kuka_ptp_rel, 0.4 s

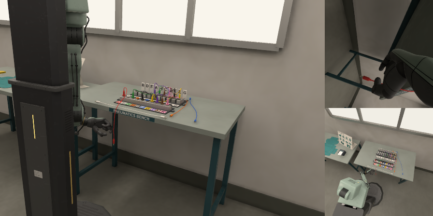R joints -41 1 71 -71 -97 37, 430 3 679, -18 -91 -37, 98 -21 6, 15, tips 22 32 129, 23 80 131, 8 52 89, -13 48 79. Torso joints 608. Base. Camera -963 -837 1400, 90 31 -31, 34 -94 7

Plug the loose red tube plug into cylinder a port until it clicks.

PTP_REL {A1 1.77, A2 -1.24, A3 -2.08, A4 0.00, A5 2.88, A6 3.01}
GRIP(14.7)
